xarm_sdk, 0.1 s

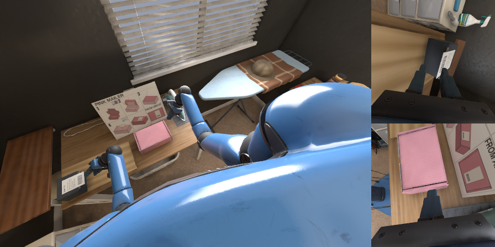R 570 -140 144, -1 54 -84, 100 2 0, 0. L 446 410 90, -3 85 -53, -4 53 85, 34. Base. Camera 91 -30 861, 46 -23 -86, -44 -90 0
right.set_servo_cartesian([569.7, -140.0, 143.9, 179.9, -32.9, 90.9])
right.set_gripper_position(0)
left.set_servo_cartesian([445.9, 410.2, 89.9, 121.9, 1.2, -177.3])
left.set_gripper_position(307)
base.move(0.0, 0.0, 0.0)

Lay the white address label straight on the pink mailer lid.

right.set_servo_cartesian([570.1, -140.1, 143.6, 179.9, -32.9, 90.9])
left.set_servo_cartesian([442.8, 417.2, 89.3, 120.1, 0.4, -178.8])
base.move(-0.1, -0.1, 0.0)
